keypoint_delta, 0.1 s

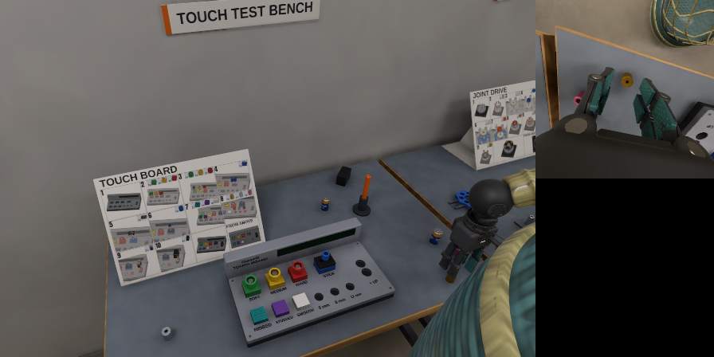R 492 734 576, 1 100 0, -95 1 -33, 44. Base. Camera 799, -1 61 79, 100 1 0

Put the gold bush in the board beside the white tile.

R498515496494501498507501503 B500500500
